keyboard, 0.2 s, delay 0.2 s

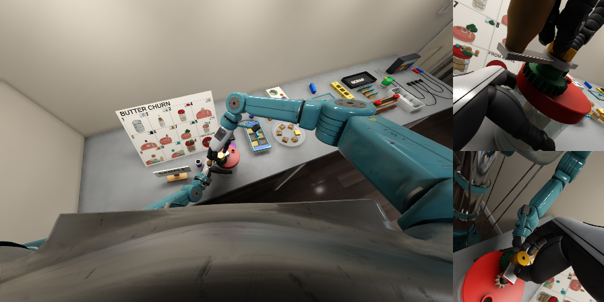R -24 546 289, 0 100 0, -72 0 -69, 30, tips 15 24 124, 24 69 125, 6 69 125. L -5 664 312, 86 37 35, 37 0 -93, 96, tips 15 13 122, 21 -101 126, 4 -98 126. Base. Head -3 61. Camera 742, 0 87 49, 100 0 0

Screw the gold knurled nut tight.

R> x5 thumb 0 3 0 index 0 -4 0 middle 0 -3 0 L> x14
